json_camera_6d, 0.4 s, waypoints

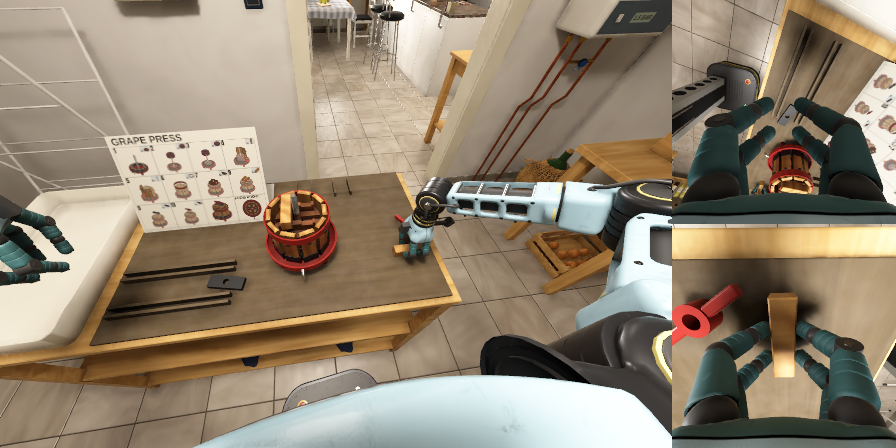R 226 72 687, 0 62 79, 13 78 -61, 23, tips 18 -20 131, 19 19 132, -19 19 132, -19 -20 131. L -453 58 350, 0 62 79, -47 -70 54, 20, tips 19 18 131, 19 -18 131, -19 -18 131, -19 17 131. Base. Camera 1463, 0 -62 -79
{"right": {"position": [0.226, 0.072, 0.687], "rotation": [0.991, -0.106, 0.082, 0.134, 0.779, -0.613], "gripper": 0.023, "thumb": [0.018, -0.020, 0.131], "index": [0.019, 0.019, 0.132], "middle": [-0.019, 0.019, 0.132], "ring": [-0.019, -0.020, 0.131]}, "left": {"position": [-0.453, 0.058, 0.350], "rotation": [-0.884, 0.368, -0.289, -0.468, -0.697, 0.544], "gripper": 0.020, "thumb": [0.019, 0.018, 0.131], "index": [0.019, -0.018, 0.131], "middle": [-0.019, -0.018, 0.131], "ring": [-0.019, 0.017, 0.131]}, "base": [0.000, 0.000, 0.000]}

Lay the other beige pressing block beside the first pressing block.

{"right": {"position": [0.223, 0.057, 0.671], "rotation": [0.992, -0.099, 0.080, 0.127, 0.780, -0.612], "gripper": 0.005, "thumb": [0.018, -0.003, 0.124], "index": [0.019, -0.005, 0.121], "middle": [-0.019, -0.006, 0.120], "ring": [-0.019, 0.006, 0.120]}, "left": {"position": [-0.453, 0.058, 0.350], "rotation": [-0.884, 0.366, -0.292, -0.468, -0.696, 0.544], "gripper": 0.020, "thumb": [0.019, 0.018, 0.131], "index": [0.019, -0.018, 0.131], "middle": [-0.019, -0.017, 0.131], "ring": [-0.019, 0.018, 0.131]}, "base": [0.000, 0.000, 0.000]}
